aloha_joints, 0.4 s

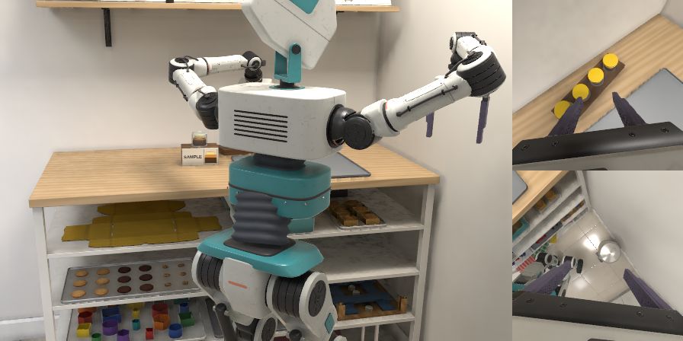R joints 2 119 19 108 124 -98 25, 340 -399 234, 0 0 -100, 0 -100 0, 128. L joints 123 59 -116 85 -93 71 42, 608 433 171, 48 14 -87, 28 -96 0, 71. Torso joints 316. Base. Camera -1274 -777 560, 81 53 -27, 55 -84 1
[2.149, 1.030, -2.033, 1.491, -1.629, 1.235, 0.732, 0.56, 0.027, 2.083, 0.327, 1.880, 2.172, -1.713, 0.433, 1.00, 0.316, 0.000, 0.000, 0.000]

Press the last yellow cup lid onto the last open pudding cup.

done
